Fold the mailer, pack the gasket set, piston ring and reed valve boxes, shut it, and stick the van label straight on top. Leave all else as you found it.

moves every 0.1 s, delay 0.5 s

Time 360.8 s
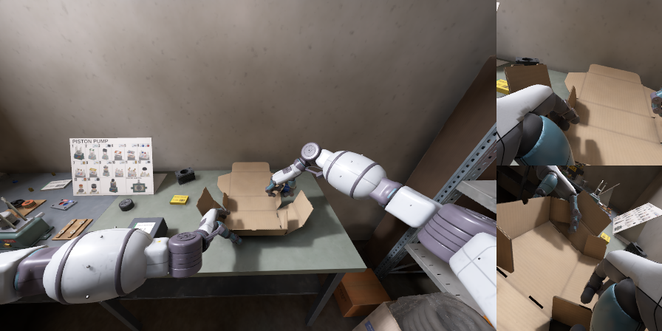C533 R529642394493600499400493495020t524530633i525586635m508554593e611585302 L477639352559573535544507411112t521508653i530376655m506376655e349585276 E500533

hold
Rt500503500i500497500
Rt500505500i500495500
hold
Rt500503500i501495500
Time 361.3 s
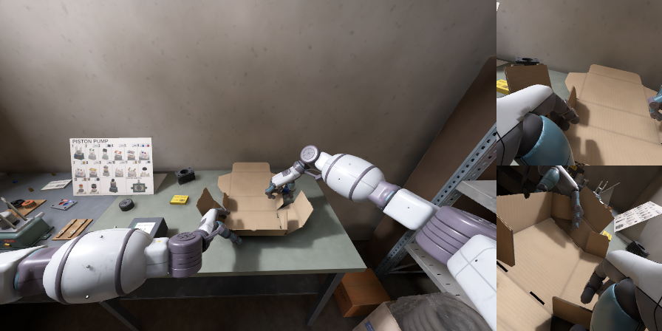C533 R529643394493600499400493495020t524530633i525586635m508554593e611586302 L477639352559573535544507411112t521508653i530376655m506376655e349585276 E500533

Rt500502500i501495500
Ri501495500
Rt500502500i500495500
Rt500503500i500495500
Rt500503500i500495500
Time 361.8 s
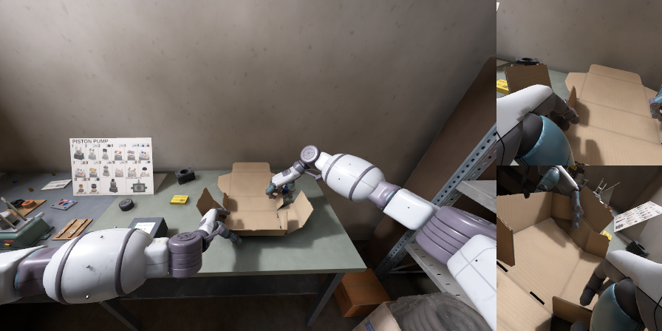C533 R529643394493600499400493495013t524534633i526581635m508554593e611586302 L477639352559573535544507411112t521508653i530376655m506376655e349585276 E500533

Rt500504500i501495500
Rt500504500i501495500
Rt500504500i501495500
Rt500504500i500495500
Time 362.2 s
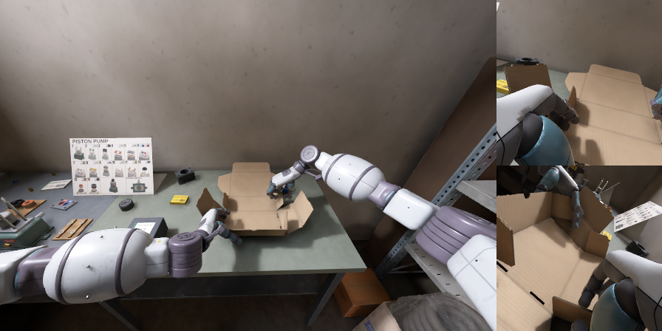C533 R529643394493600499400493495007t524537633i527575635m508554593e611586302 L477639352559573535544507411112t521508653i530376655m506376655e349585276 E500533

Rt500504500i500496500
Rt500505500
Rt500501499i500498499
Rt501506496i502493496m500500497
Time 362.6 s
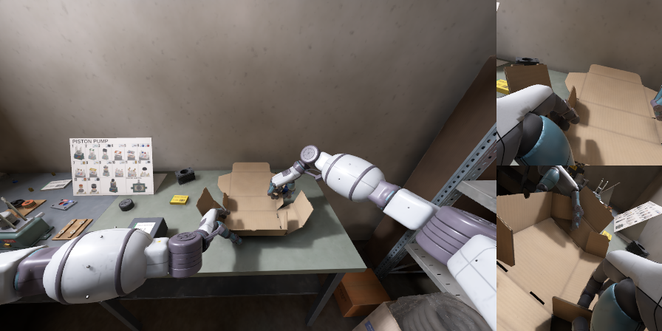C533 R529643394493600499400493495000t524541633i528569635m508554593e611586302 L477639352559573535544507411112t521508653i530376655m506376655e349585276 E500533

R500501500t502512493i503488492m500499496
Rt502514492i503486491
Rt502515493m500500496
hold
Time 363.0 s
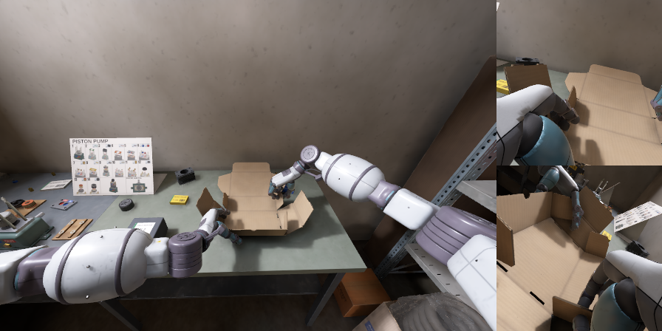C533 R529643394493600499400493495000t524544634i528566636m508554593e611586302 L477639352559573535544507411112t521508653i530376655m506376655e349585276 E500533

Rm500500496
Ri503487492m500500496
hold
Rm500500496 L499496499
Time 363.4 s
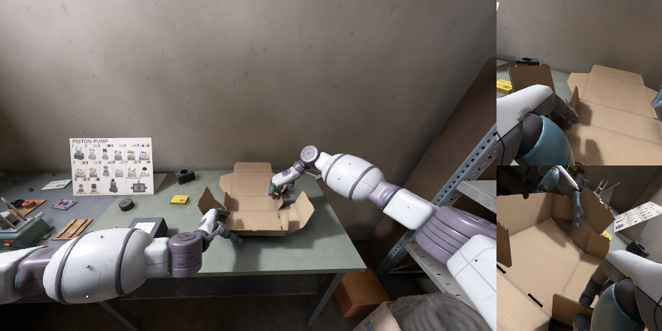C533 R529643394493600499400493495000t525545632i528564635m508555590e611586302 L477639352559573535544507411112t521508653i530376655m506376655e349585276 E500533

L497483495
Rt501513493m500500496 L495467491
L496454492e490477500
R499500499500501499500m500501497 L499452496500502501500e493473504
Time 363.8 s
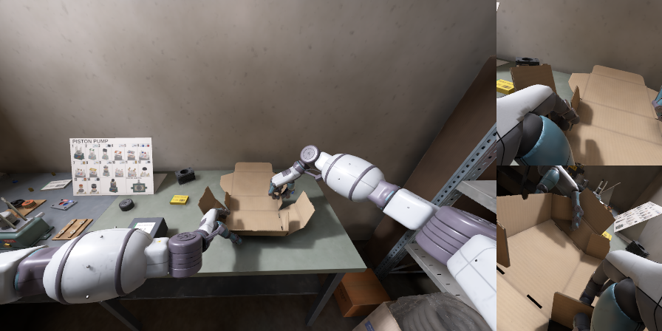C533 R529643394493600499400493495000t525546633i528564635m508555585e611586302 L477639352559573535544507411112t521508653i530376655m506376655e349585276 E500533

R496499497501503495500 L504460502501507504500e495473506
R492498496502506490500 L506474505501513508500
R488498494504510486500 L506487507501517510500
R486498493504513485500e505482504 L506493507501518511500
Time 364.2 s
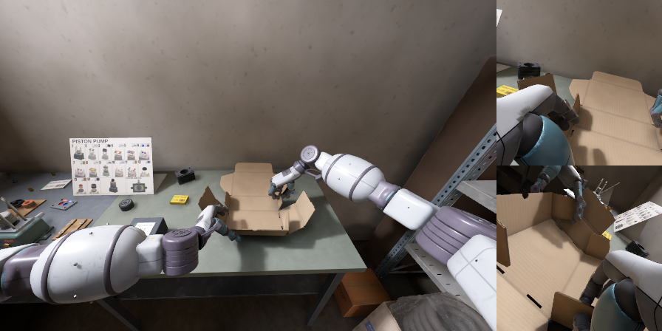C533 R529643394493600499400493495000t525546633i528564635m508555581e611586302 L475628349559573535544507411112t521508653i530376655m506376655e346580275 E500533

R487498493504514486500 L506496506501517510500
R490499495503513489500 L507498506501517510500
R494500497502508494500 L507500506502517510500e502481508
L507500507502517510500
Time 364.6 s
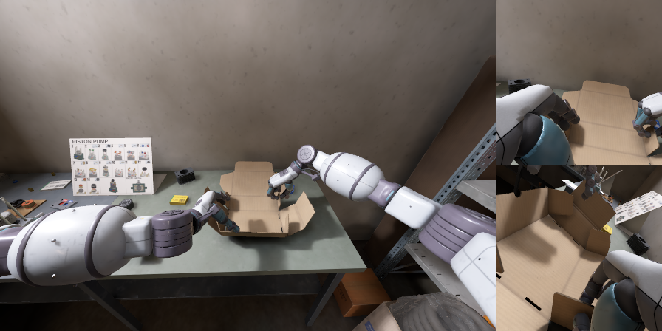C533 R526643392505600502400505503000t525546633i528564635m508556579e612583302 L477617350556578527530512405112t521508653i530376655m506376655e344571277 E500533

L507500506501517510500
R500500500500500500500 L507501506501517510500
L508501505501517511500
L507502505501517511500
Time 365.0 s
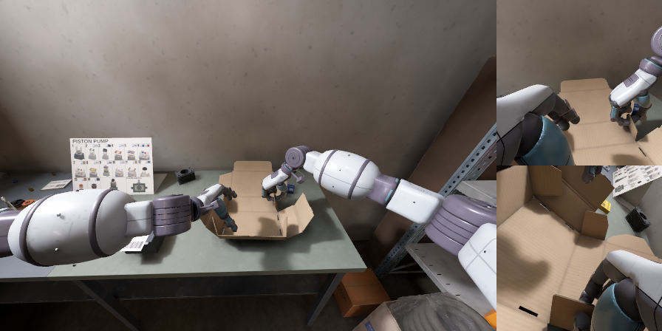C533 R523642390521598504404520521000t524546632i528564635m508556579e613578303 L480616352550585517504517401112t521508653i530376655m506376655e345564280 E500533

L507501505502517510500e511476515
L507501505502517510500e511474515
L508501505501517510500e514474517
L508501505501517511500e515476517
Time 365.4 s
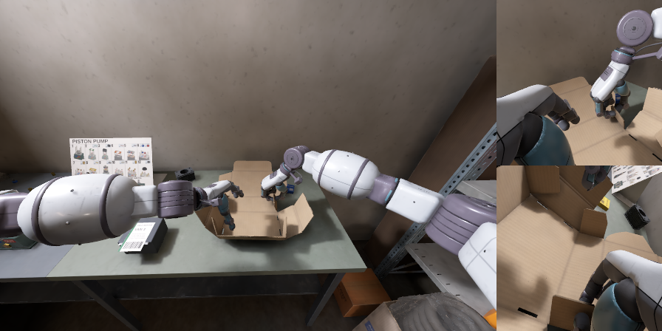C533 R523642390521598504404520521000t524546632i528564635m508556579e613578303 L482617354539592508478517404112t521508653i530376655m506376655e347556284 E500533

L508501506501517511500
L508501506501517510500
L508502505501517510500
L507502504501517510500
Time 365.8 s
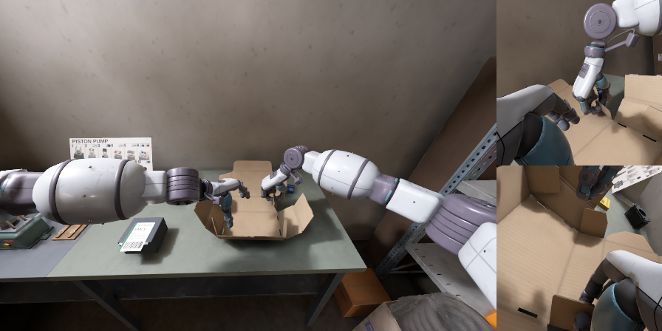C533 R523642390521598504404520521000t524546632i528564635m508556579e613577303 L485617356527596502454515413112t521508653i530376655m506376655e352546291 E500533

L508501504502517511500
L507501504501516510500e521481515
L505501502501510506500
hold
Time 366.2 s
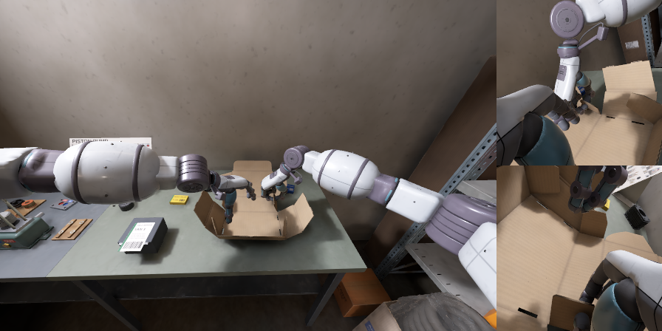C533 R523642390521598504404520521000t524546632i528564635m508556579e613577303 L487618358513599499433508426112t521508653i530376655m506376655e359538297 E500533

hold
L499499500
R500499500
hold
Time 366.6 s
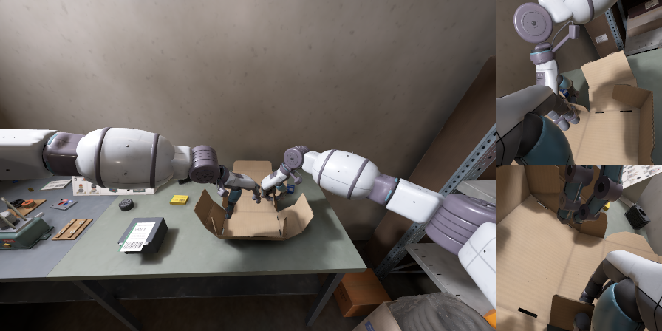C533 R523642390521598504404520521000t524546632i528564635m508556579e612577303 L489619360500600500419500442112t521508653i530376655m506376655e366531303 E500533

hold
R501500499 L501499499
Rt502513494i503486490
hold
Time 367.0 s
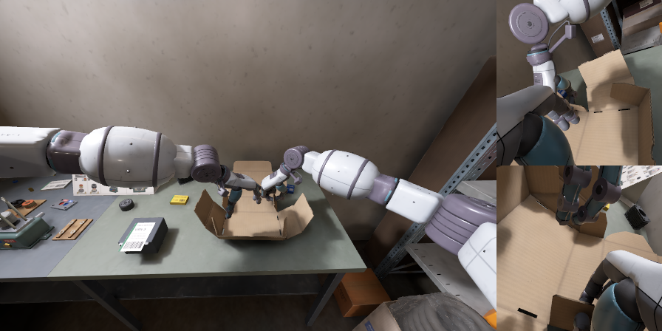C533 R523642390521598504404520521000t524546632i528564635m508556579e613578303 L489619359500600500419500442112t521508653i530376655m506376655e367531303 E500533

hold
L498519498500501500500t500499500i500501500m500501500
L496538496500502500500t500495500i500505500m500505500e501519503
L494551494499503501500t500492500i500508500m500508500e500525503
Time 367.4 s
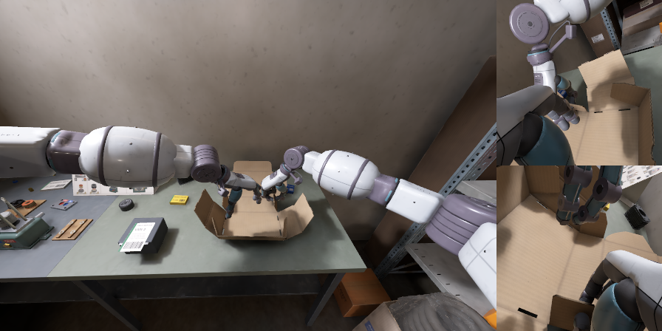C533 R523642390521598504404520521000t524546632i528564635m508556579e613578303 L490619359500600500419500442112t521508653i530376655m506376655e366531303 E500533

L494548496t500490500i500510500m500511500e501524503
L495543496500502500500t500490500i500510500m500511500e501523502
L497538496t500499500i500499500m500500499e501521502
R501500498 L499528498t500494500i500503500m500501500
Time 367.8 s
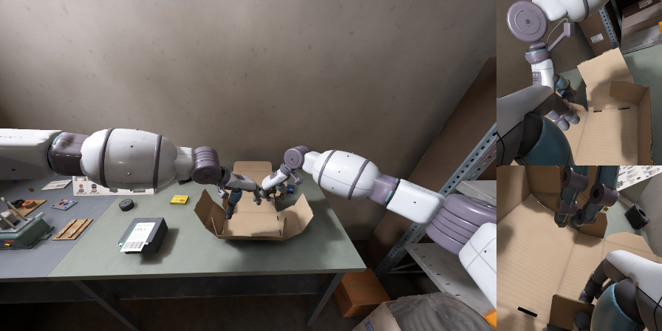C533 R523642390521598504404520521000t525546633i528564635m508556579e613578303 L489626358500600500418500443108t522506654i530378655m506377655e366535304 E500533

R501502495 L500522499t500499500i500501500m500502500
R502503494 L499516500t500497499m500505500
R502503494 L499512500t500497500i500503500m500505500
R502504493500501501500 L499510500m500503500
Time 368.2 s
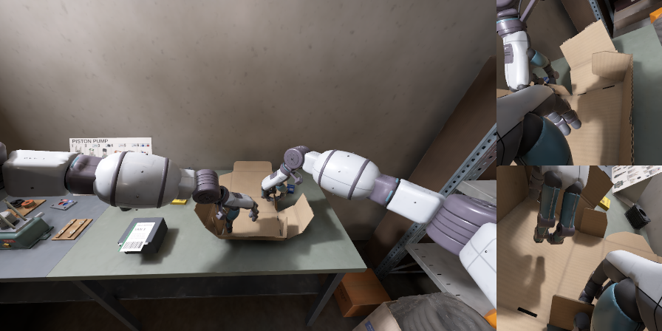C533 R523642390521598504404520521000t525546633i528564635m508556579e613577303 L487643357500600500416499445087t522496654i530389655m506389655e367544304 E500533

R502506493 L499513499t500496500i500501500
R502507495 Lt500490500i500505500m500504500
L498513500t501483500i500509500m500506500
L498513500i500510500m500507500
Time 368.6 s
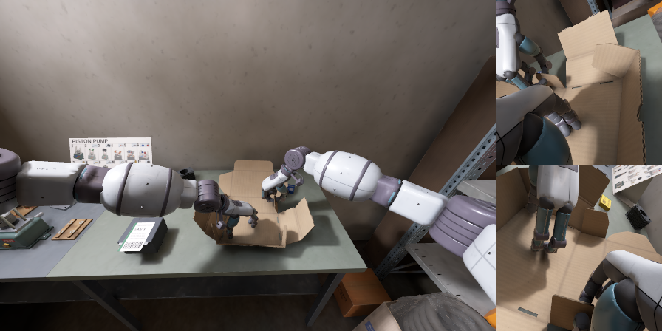C533 R524642388521598504404520521000t525546632i528564635m508556579e615578302 L487649357500600500416500445082t522493653i530390655m506390654e368548305 E500533

hold
Lt501490499i500508500m500502500
R501507497500501500500t503514494i503484489 Lt500497500i500505500m500499500
R500505491503502501500 Lt500501500i500503500m500498500
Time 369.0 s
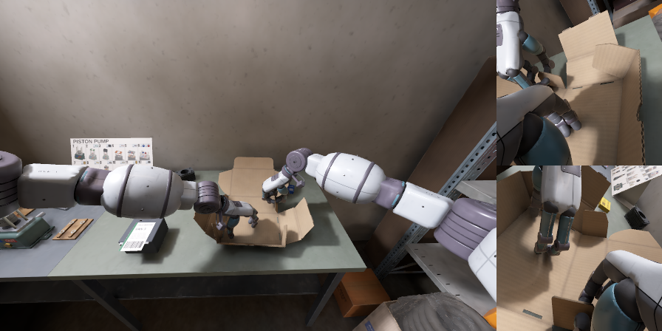C533 R524642387520598505404518522000t524546632i528565635m508556579e616578302 L487650357501600501416501445080t521492653i530391655m506392654e368549306 E500533

R499504486505505502500t503515493 Lt500503500i500502500m500497500
R499505485506507502500e518500484 Lt500504500i500501500
R498506486506509502500 Lt500504500
R498507487506509502500 Lt500504500i501500500
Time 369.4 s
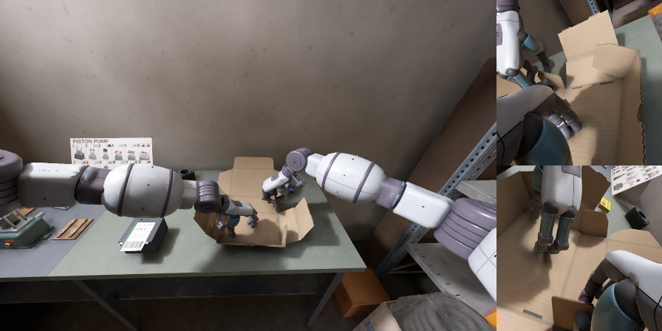C533 R524642387520598505404518523000t524546632i528565635m508556579e617578301 L488650357501600500416501445068t522484653i529394654m506397654e368549306 E500533

R498508486506509502500 Lt500505501m500498501
R498509487506509503500 Li500499501
R498510489506509504500
R498510490505508504500 Lt500506500
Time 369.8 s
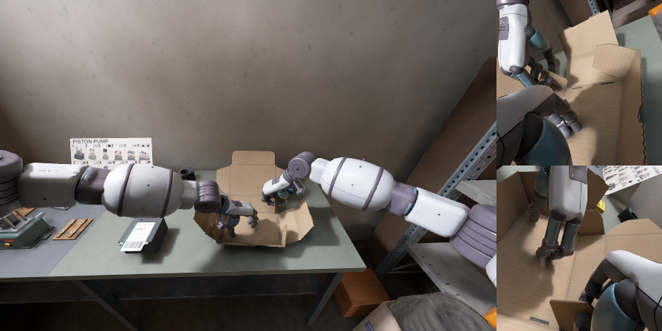C533 R523642382518598511407513533000t524546632i528564635m508556579e623579296 L487650358501600500416501445070t521485653i529394654m506395654e368549306 E500533

R498511491505506503500
R499511492506505503500
R499511492505505504500
R499511493504504504500
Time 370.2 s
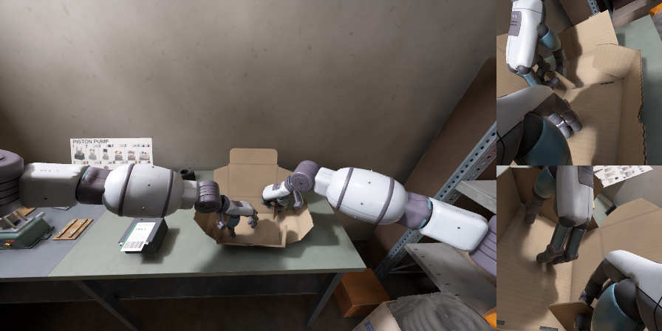C533 R522643377516597518411506545000t524546632i528564635m508556579e628581290 L488650358501600500416501445070t521485654i529395655m506395654e368549306 E500533

R499510495503503503500
R499509497502502502500
R499507498501501501500
hold
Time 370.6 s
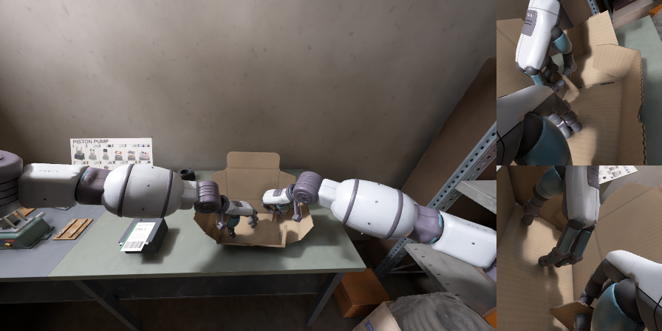C533 R521645374513596525415497553000t524546632i528564635m508556579e631585284 L488650358501600500416501445070t521485653i529395655m506395654e368549306 E500533

hold
L498494498t500506500i501498500m500497500
L499475497499501502500t499516500i501487498m500487499e496479498
L498454497t497530495i500470492m500470493e494468495
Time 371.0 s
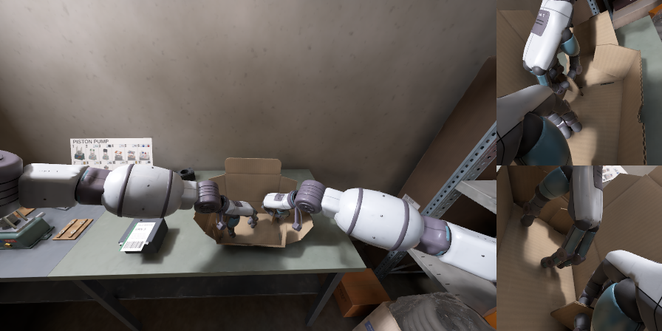C533 R521646372510595529417492555000t524546632i528564635m508556579e633587281 L488650358501600500416501445070t521485653i529395655m506395654e368549306 E500533

L496446495500500500500t500538490i500463488m500466491e489465490
L492448493499495498500t503532488i500470488m500475492e482473484
Re500500501 L489457493498490496500t501519490i500484492m500483492e479483481
L487469495497485494500t499508495m500491495e478495480
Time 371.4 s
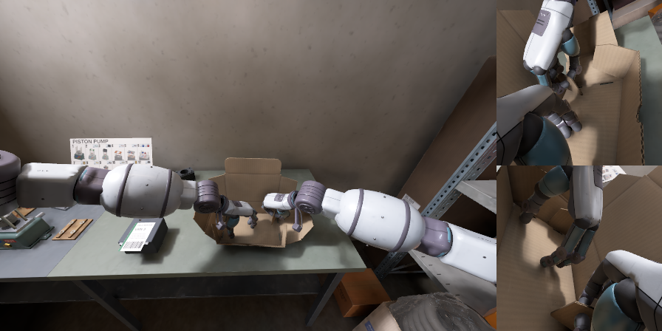C533 R521646372510595529417492555000t524546632i528564635m508556578e633587280 L487646356500600500416500446081t521492653i530391655m506391654e367546304 E500533

L488478498498482492500t499502498e479503480
L489488498498481492500
L490489499498482492500
L490493498497482492500
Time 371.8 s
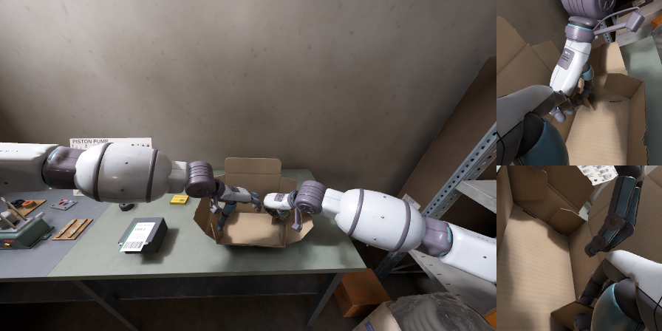C533 R521646372510595529417492555000t524546632i528564635m508556578e633587281 L484626354503600499420502441119t522531642i530353642m505356645e360536299 E500533

L490492499498481492500
L490493498498481492500
L491492498498482492500e489510487
L491493498498482492500e490507488
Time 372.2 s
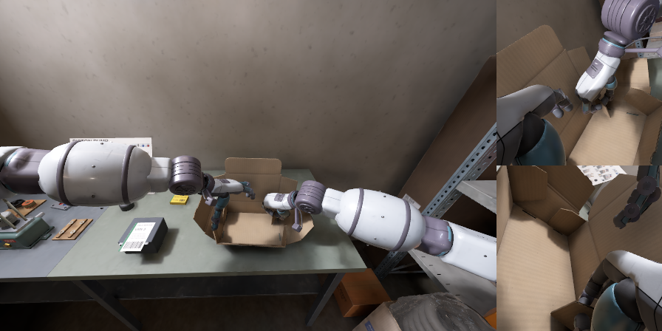C533 R521646372510595529417492555000t524546632i528564635m508556578e633587281 L480618352514599498437507422119t521533640i530351641m505351641e353538291 E500533

L491493498498481492500e490508488
Rt504515493 L490494498497482492500
L490496498497483491500
L490500498497483489500
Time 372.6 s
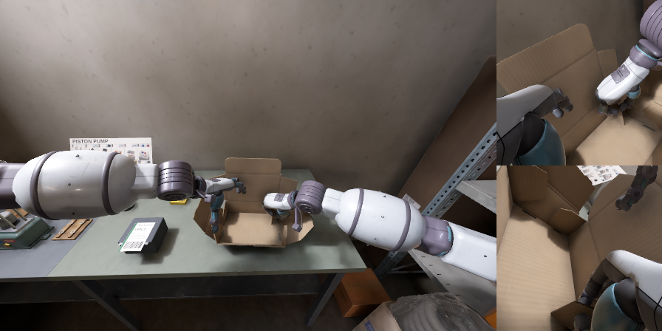C533 R521646372510595529417492555000t524546632i528564635m508556578e633586281 L477615352525597500461511409119t521533640i530351641m505351641e347544285 E500533

L491504496498485487500
L491512496498488485500
L492518496498492483500
L492524496498495480500
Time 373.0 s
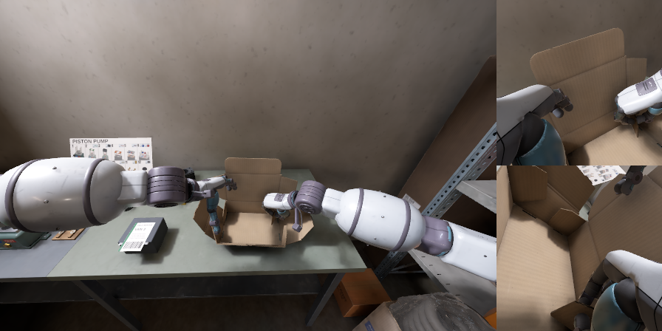C533 R521646372510595529417492555000t524546632i528564635m508556578e633587281 L473612351536593504486510401119t521533640i530351641m505351641e343547280 E500533

L493525496499497481500
L495519497500498487500e492515482
Le497505493
hold
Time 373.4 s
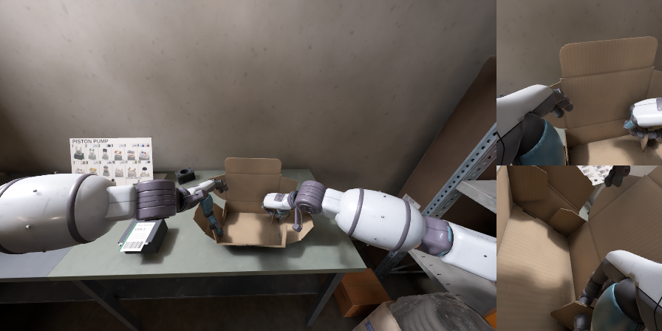C533 R521646372510595529417492555000t524546632i528564635m508556578e633587281 L471615350553584509505507400119t521533640i530351641m505351641e338556272 E500533

hold
hold
hold
hold
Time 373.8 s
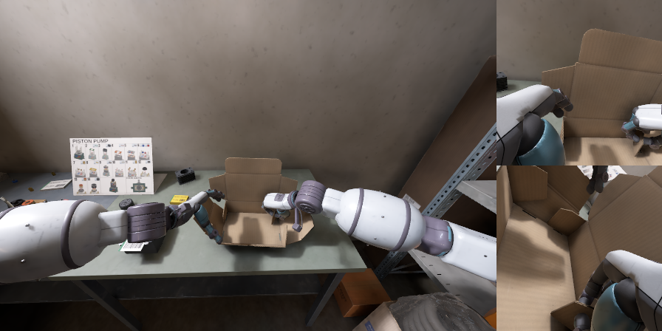C533 R521646372510595529417492555000t524546632i528564635m508556578e633586281 L469621348567573510510505401119t521533640i530351641m505351641e335562265 E500533

L500501501
hold
hold
hold
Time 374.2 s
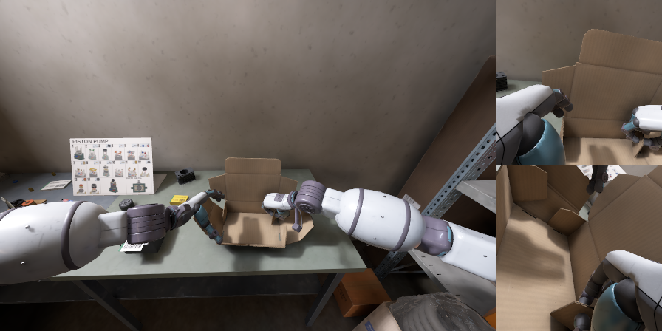C533 R521646372510595529417492555000t524546632i528564635m508556578e633587281 L469621348567573510510505401119t521533640i530351641m505351641e335562265 E500533

L500514502502501500500
L500528503505502500500
L500537503507502500500
L500535503507501500500
L505528503505498500500e507523503
L511520504503495500500e510521509
L517510505501493500500
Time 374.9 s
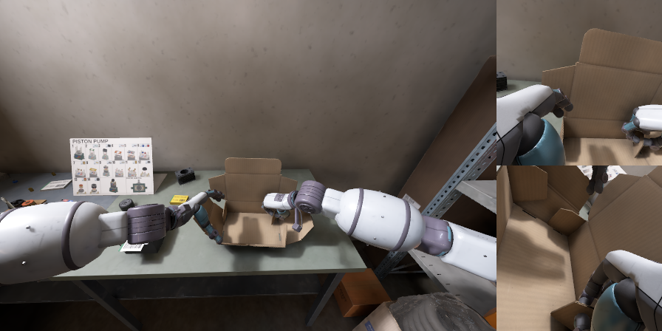C533 R521646372510595529417492555000t524546632i528564635m508556578e633587281 L469624349567573511509507401119t521533640i530351640m505351641e335566264 E500533

Rt505515493i504484488 L519505505499491500500
L520504507498490500500
L519504509496489500500m500502502
L515506509493491499500
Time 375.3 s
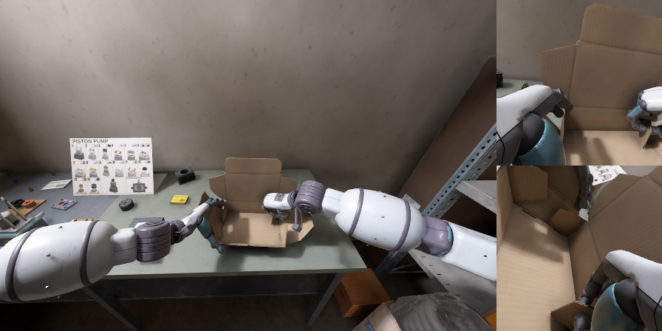C533 R521646372510595529417492555000t524546632i528564635m508556578e633586281 L470636350567572517509515402119t521533640i530351640m505351641e338575265 E500533

L511508506490493498500
R500506499 L506506504
Lt501501500
L501503501498500500500
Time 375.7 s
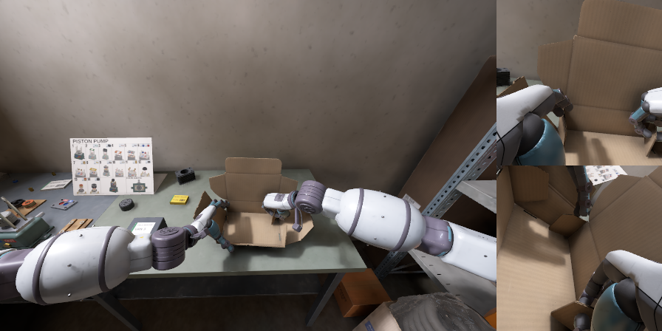C533 R521646372510595529417492555000t524546633i528564635m508556578e633587281 L477638353564572527522516404119t521533640i530351640m507350640e345583272 E500533

hold
Li498502501m500499500
Li497502501
L500502501i498502502m500502502
